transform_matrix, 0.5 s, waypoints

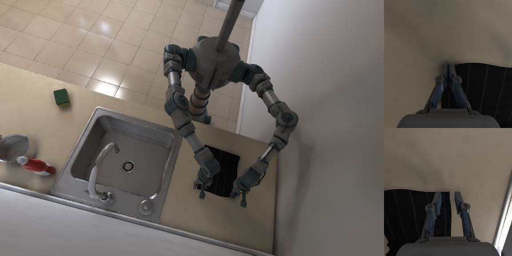R 668 42 38, 24 0 -97, -5 -100 -1, 30. L 680 236 18, 30 -2 -95, -7 -100 0, 1. Base. Camera 841 -153 1076, -43 10 -90, -14 98 17
right matrix: 0.969 -0.045 0.241 0.668 -0.046 -0.999 -0.001 0.042 0.241 -0.010 -0.971 0.038; gripper: 0.030
left matrix: 0.952 -0.070 0.297 0.680 -0.068 -0.998 -0.018 0.236 0.297 -0.003 -0.955 0.018; gripper: 0.001
base: 0.000 0.000 0.000

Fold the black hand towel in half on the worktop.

right matrix: 0.970 -0.045 0.240 0.670 -0.046 -0.999 -0.001 0.043 0.240 -0.010 -0.971 0.032
left matrix: 0.954 -0.069 0.293 0.680 -0.066 -0.998 -0.018 0.236 0.293 -0.002 -0.956 0.013; gripper: 0.000
